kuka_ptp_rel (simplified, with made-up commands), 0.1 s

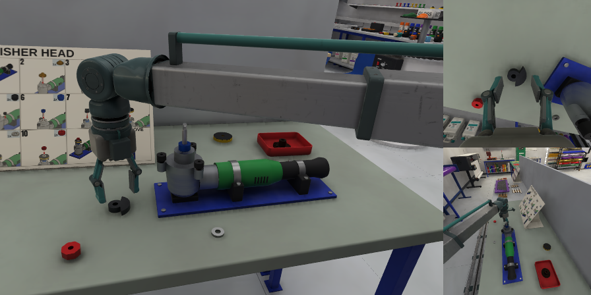R joints 33 87 275 275 0 -87 34, 897 -551 43, 0 0 -100, -92 -39 0, 55. Torso joints 687. Base. Camera 846 -4 403, -25 -86 -44, -97 25 7

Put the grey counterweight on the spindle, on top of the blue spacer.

PTP_REL {A1 0.00, A2 -0.37, A3 0.2, A4 0.2, A5 0.00, A6 0.37, A7 0.00}
